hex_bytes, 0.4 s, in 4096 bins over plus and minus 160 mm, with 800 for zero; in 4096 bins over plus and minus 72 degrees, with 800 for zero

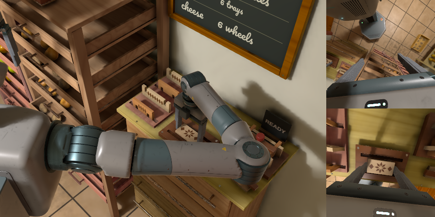R 96 1086 871, -1 100 -1, 72 0 -70, 97. L -521 720 871, 0 100 0, -99 0 13, 128. Base. Camera 1128, 0 74 68, 100 0 0

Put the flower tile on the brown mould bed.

8027FD84E80080080052B800800800800800800000800800800
